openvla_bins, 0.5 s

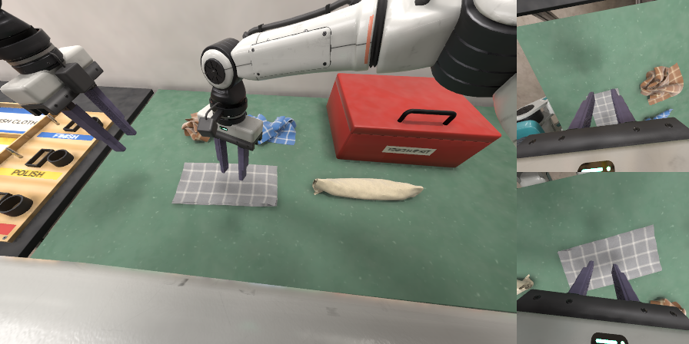R -66 -3 484, -6 65 76, -90 -36 24, 44. L -314 -78 421, 14 55 82, 12 -83 54, 40. Base. Head 6 54. Camera 1268, 0 -58 -81

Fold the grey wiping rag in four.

112 134 144 144 100 75 87 128 128 128 128 128 128 79 128 128 128 128 128
